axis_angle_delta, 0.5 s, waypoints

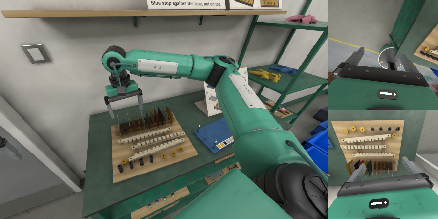R 564 -131 289, 0 0 -100, 5 100 0, 110. L 553 289 263, 0 0 -100, 0 -100 0, 110. Base. Head -32 38. Camera 129 -44 624, 67 -41 -62, -53 -85 0

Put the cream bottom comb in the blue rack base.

right position: -0.8 -4.4 -4.5; rotation: 0.00 0.00 -1.00 32.0
left position: 0.0 0.0 0.0; rotation: 0.60 -0.80 0.01 0.1
base: 0.0 0.0 0.0
